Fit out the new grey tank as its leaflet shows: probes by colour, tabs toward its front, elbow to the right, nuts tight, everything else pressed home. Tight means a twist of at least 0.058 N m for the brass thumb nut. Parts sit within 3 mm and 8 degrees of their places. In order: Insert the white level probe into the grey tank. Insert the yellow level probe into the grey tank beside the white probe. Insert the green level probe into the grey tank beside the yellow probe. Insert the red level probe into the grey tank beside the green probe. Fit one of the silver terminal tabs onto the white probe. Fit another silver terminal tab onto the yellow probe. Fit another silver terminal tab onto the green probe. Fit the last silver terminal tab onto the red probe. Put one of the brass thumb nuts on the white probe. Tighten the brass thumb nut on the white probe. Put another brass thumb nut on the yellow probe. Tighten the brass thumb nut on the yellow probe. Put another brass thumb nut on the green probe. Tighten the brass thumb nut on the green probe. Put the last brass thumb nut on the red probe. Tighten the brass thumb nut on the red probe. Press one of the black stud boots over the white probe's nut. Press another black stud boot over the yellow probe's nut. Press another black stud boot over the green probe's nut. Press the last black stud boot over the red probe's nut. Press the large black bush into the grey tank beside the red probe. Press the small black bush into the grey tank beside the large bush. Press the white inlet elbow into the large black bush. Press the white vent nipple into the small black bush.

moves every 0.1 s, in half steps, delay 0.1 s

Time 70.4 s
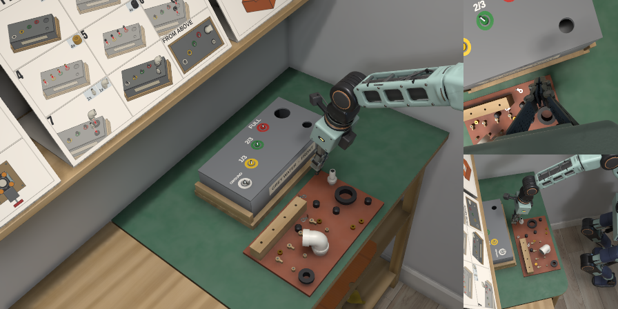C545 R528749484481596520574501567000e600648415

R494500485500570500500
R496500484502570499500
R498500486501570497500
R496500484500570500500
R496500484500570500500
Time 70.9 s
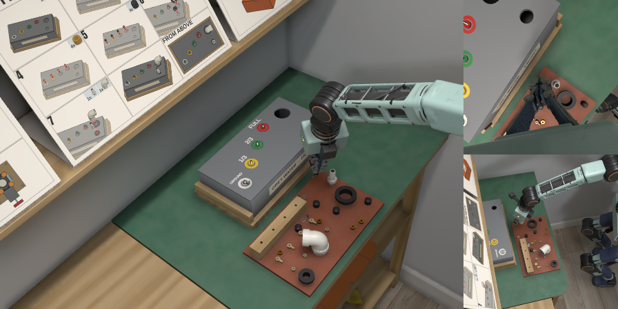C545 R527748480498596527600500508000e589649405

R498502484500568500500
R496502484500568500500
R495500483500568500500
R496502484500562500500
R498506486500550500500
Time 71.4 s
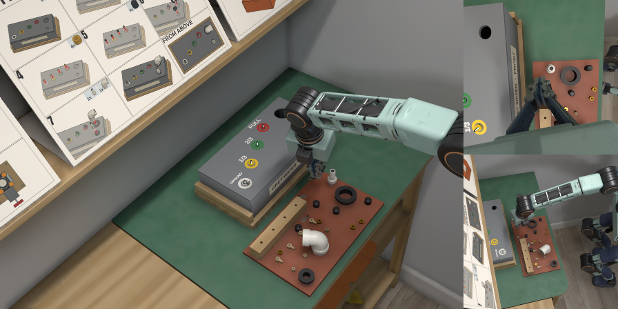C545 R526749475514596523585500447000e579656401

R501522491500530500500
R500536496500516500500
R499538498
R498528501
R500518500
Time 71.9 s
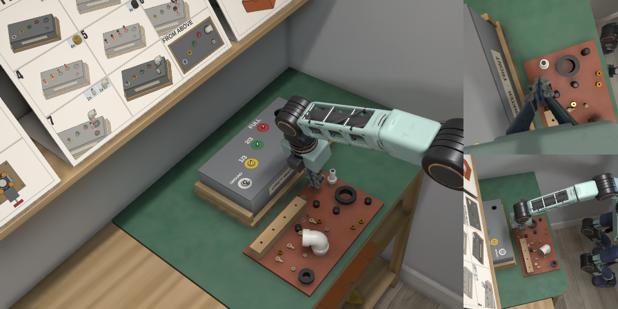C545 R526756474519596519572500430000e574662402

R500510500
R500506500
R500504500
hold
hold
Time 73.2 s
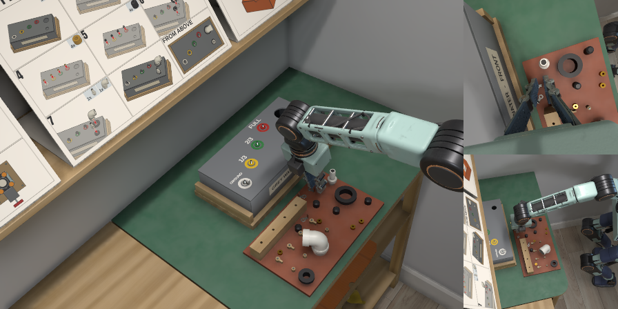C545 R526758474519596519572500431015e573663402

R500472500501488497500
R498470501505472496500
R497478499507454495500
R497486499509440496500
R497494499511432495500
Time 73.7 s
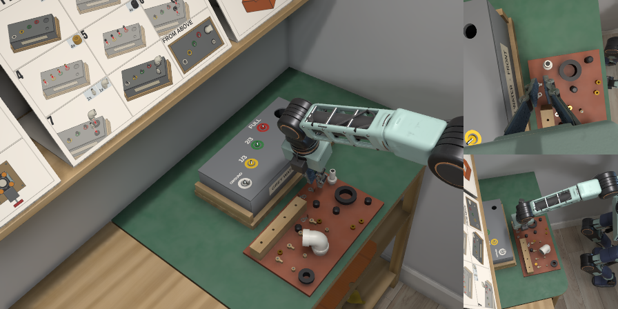C545 R526753474516595526585500447015e576658399

R497498497514428496500
R497498499513430499500
R499498498513430499500
R499500498513428501500
R498500496512428504500
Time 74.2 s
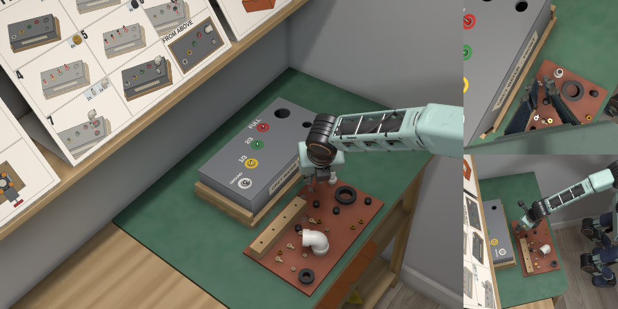C545 R525752474496591542600500510015e587646394

R501498497510432504500
R501500497509436505500
R502500499507444506500
R503500501504464505500
R502500499502482504500
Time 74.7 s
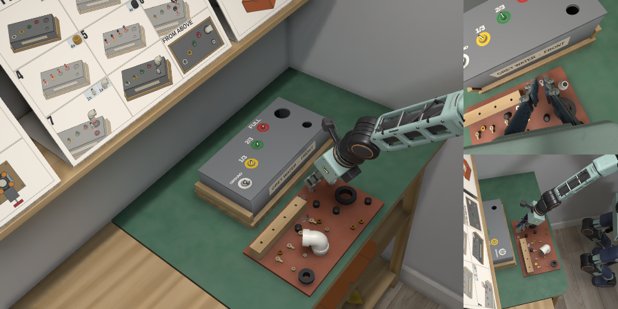C545 R525752473466586539575500566015e603639401

R499506498
R500514500498498501500
hold
R500506500
hold
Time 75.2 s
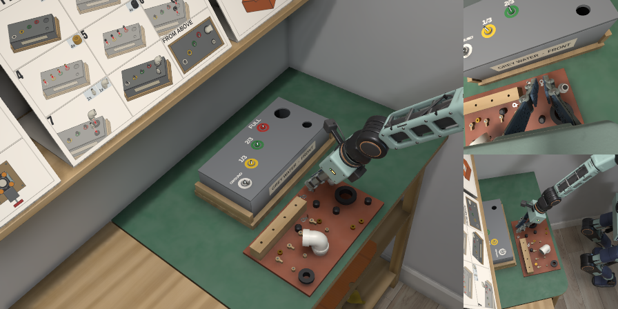C545 R525753473461585536569501572015e606639404

hold
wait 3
R500502500
R500504500
R500508500
R500512500
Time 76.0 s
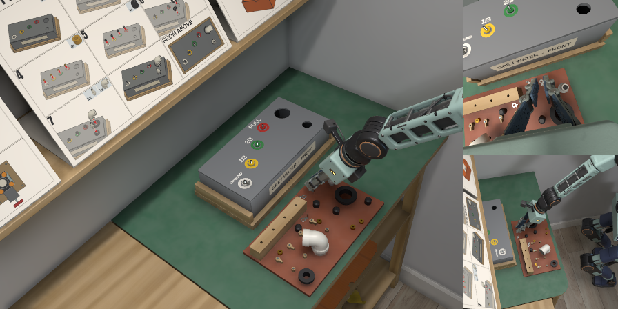C545 R525754473462585536569501572015e606640405

R498514501
R498514501
R500510500
R502506499
hold
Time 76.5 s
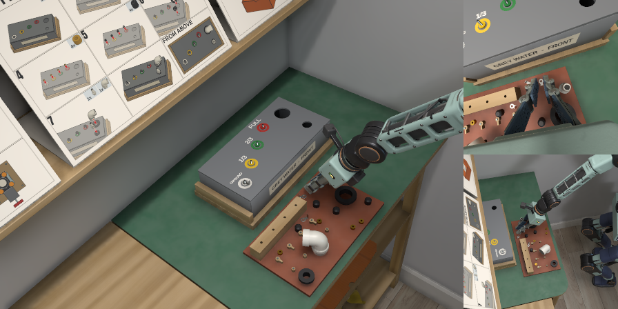C545 R525757473461585536569501572015e604641406

R500502500
R500502500502500499485
R500500500
R500498500500500500500
hold
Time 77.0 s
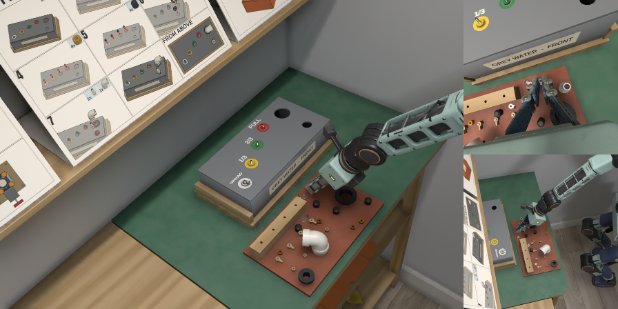C545 R525758473462585537569500572006e603641405

hold
R497500499
hold
hold
hold
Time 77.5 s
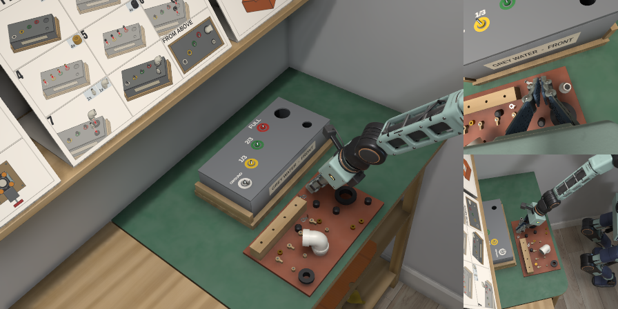C545 R525758473462585536569500572005e603641405

R500490500
R500476500
R499450498
R498426501
R486412504500496500500
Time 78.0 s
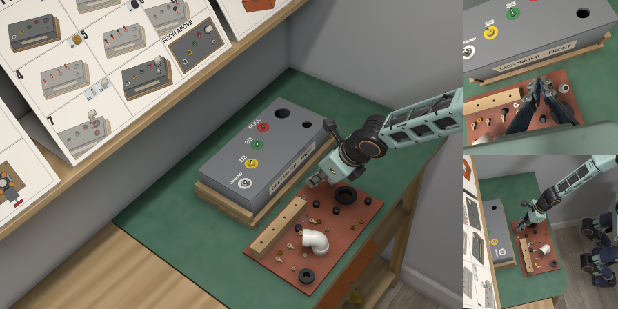C545 R525750473462585537569500572005e606639404

R468416507500494500500
R440440512498490501500
R416464517500484500500
R399486522500480500500
R394496520501480502500
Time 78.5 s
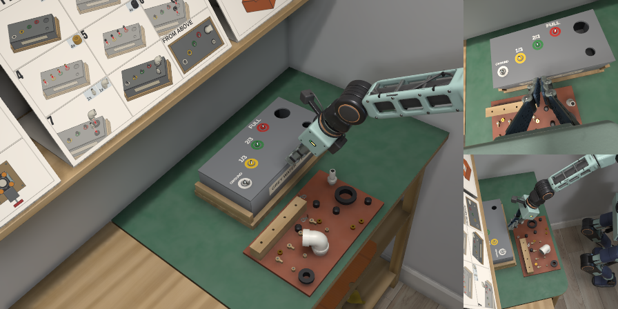C545 R510733476459585532562500579005e607639405

R406500518501482502500
R424500514501486502500
R450500510502492504500
R474500504501494502500
hold
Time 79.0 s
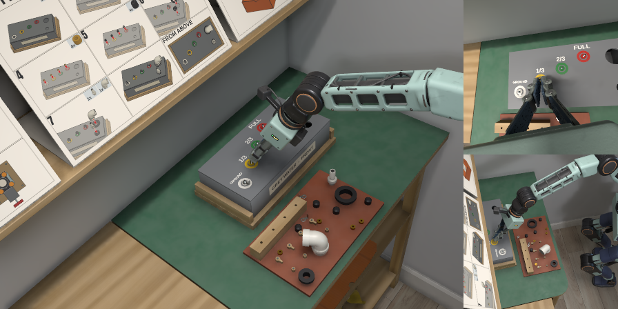C545 R490733480455585526551501586005e594652416

R498500501501500502500
hold
hold
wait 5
R501502502
R501504502
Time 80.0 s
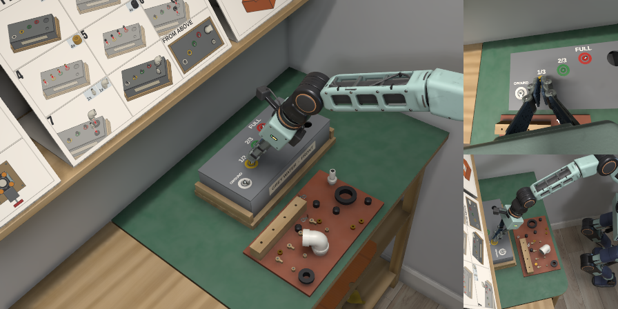C545 R490733480454585526551501586005e594653416

R500506500
R501506497
R502504499
R500502500
hold
R500502500
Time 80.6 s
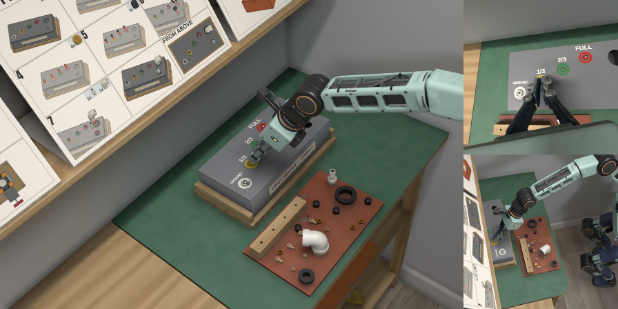C545 R490734480454585526551501586005e594653417

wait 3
R500504500
R500508500
R500508500
R500506500
R500504500
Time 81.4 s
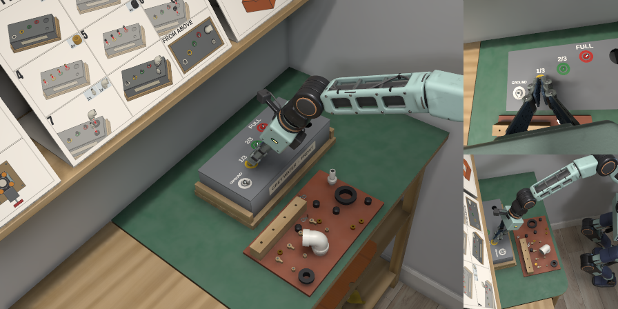C545 R490736480454585526551501586005e594653417

R500502500499500498510
hold
hold
hold
hold
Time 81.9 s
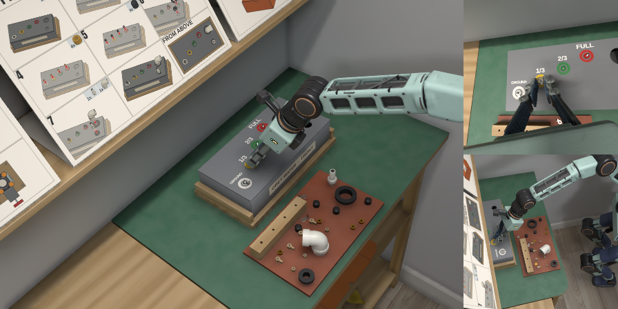C545 R490736480454585526551501586016e594653417

hold
R504488498500504500500
R509476496502512499496
R523476488502526499500
R538486482500542500500
R554494478500558500500
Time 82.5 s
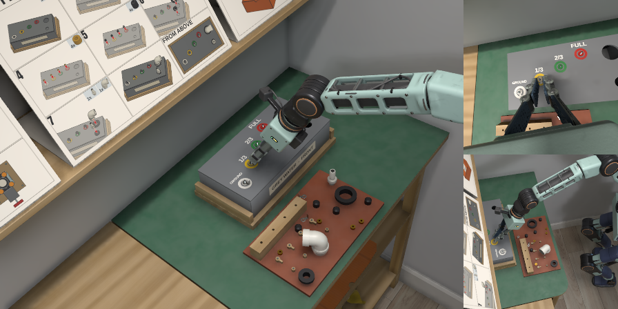C545 R492733479458585531559500581012e594650412

R559498475500566500500
R563504474500570500500e482484430
R562514477501570497500e476496443
R556542479501564497500
R546566481501554497500
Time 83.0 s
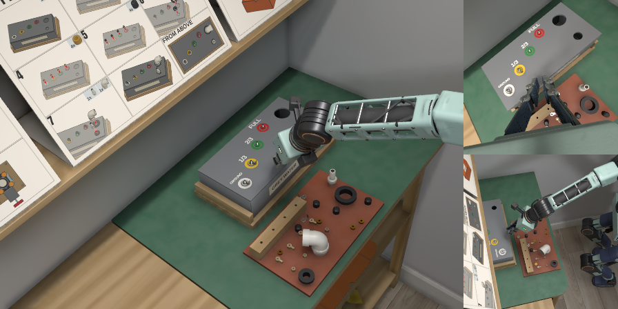C545 R508733472482585549594501534012e590644393

R530578488499534498500
R515574494500516500500
R508556499500508500500
R501532497
R500512500
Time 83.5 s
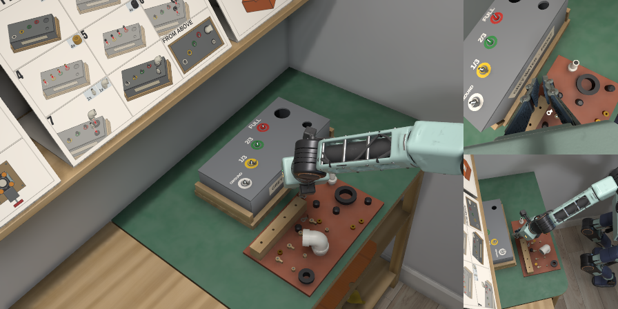C545 R515751469497585553600500505012e581649389

hold
hold
hold
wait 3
R500502500
R500506500
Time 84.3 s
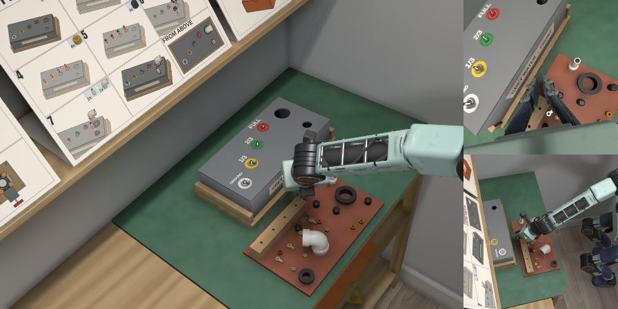C545 R515753469497585553600500505012e580650389

R500512500
R499516498
R500516500
R500514500
R500510500
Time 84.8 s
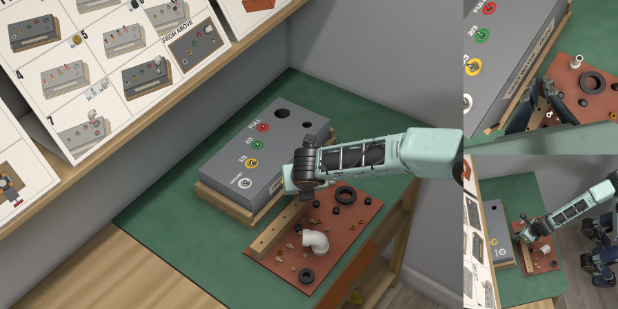C545 R515756469497585553600500505012e579651389

hold
R500502500
R500502500502498499488
hold
R500500500500500500500
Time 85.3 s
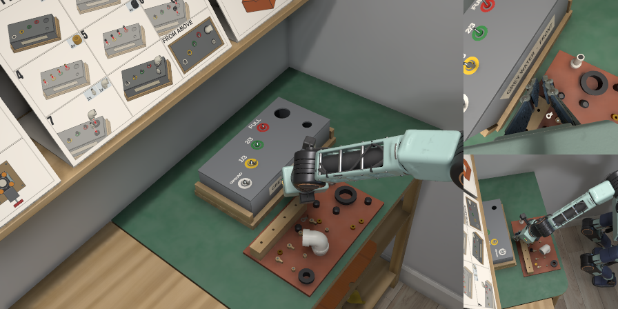C545 R515757469497585553600500506009e578652389

hold
hold
hold
hold
hold
R500488500500496500500
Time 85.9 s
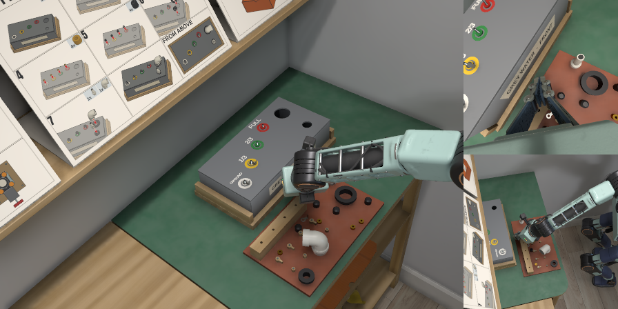C545 R515757469497585553600500506000e578652389

R502478499500490500500
R504482500500476500500
R505490502500460500500
R507496501500446500500
R507500501498436501500
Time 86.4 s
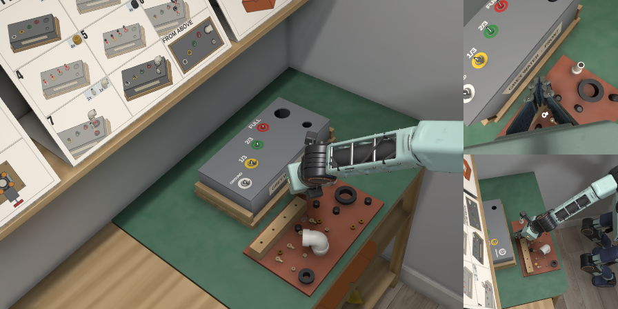C545 R515754470488585552597500523000e584647390

R509502501497434499500
R510500502497432499500
R508498503498434501500e581494581
R509498505498434501500e581506585
R508500503498434501500e581518592
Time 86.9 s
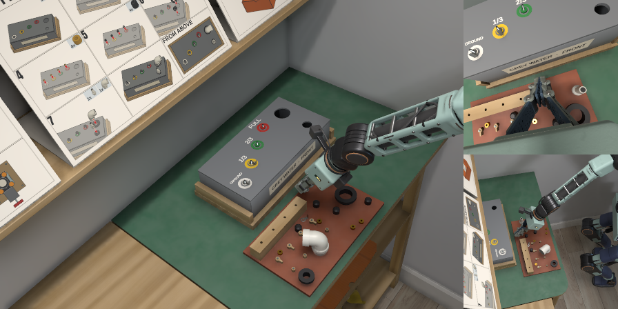C545 R518754470461585535566499575000e603641406

R509500505498432501500
R508500503498432501500
R508498503499432503500e571558594
R508498503499432503500
R508500503498430501500
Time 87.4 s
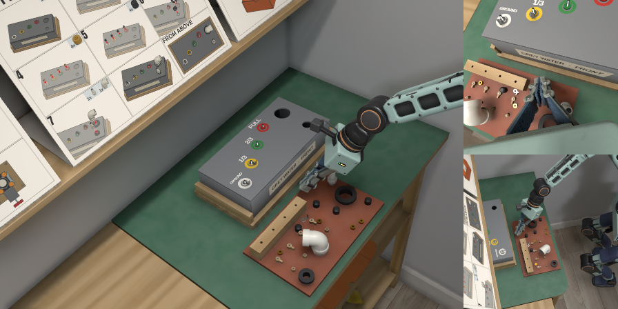C545 R520753471448585506510499600000e624650430

R508502503498432501500
R508504503498432501500
R510502502500432500500
R507502501500434500500
R506502500500442500500
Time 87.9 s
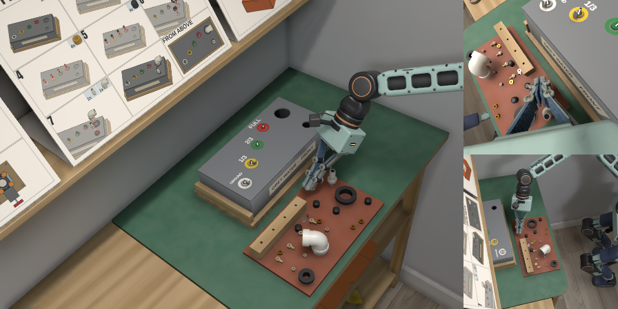C545 R523753472455585472448500585000e627671447

R506502500499452498500
R504502498499468498500
R499504498500486500500
R500508500
R500512500
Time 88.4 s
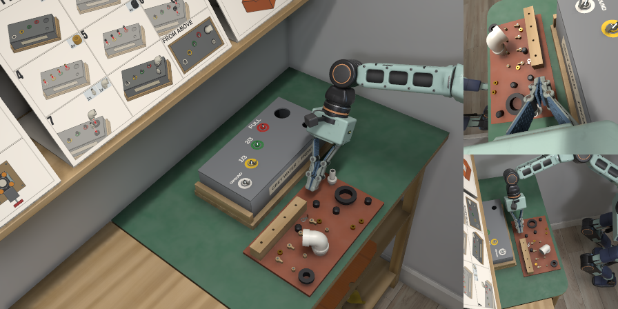C545 R525753472468585457420501560000e617682451

R500514500500500500500
R500510500
R500506500
R500506500
hold
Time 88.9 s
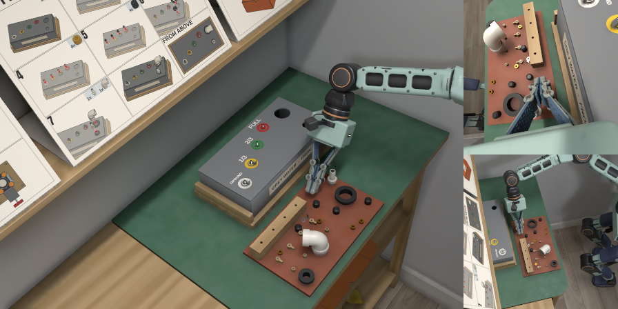C545 R525756472468585457420500560000e617683452

hold
hold
R500500500500500500510
R500500500500500500509
hold
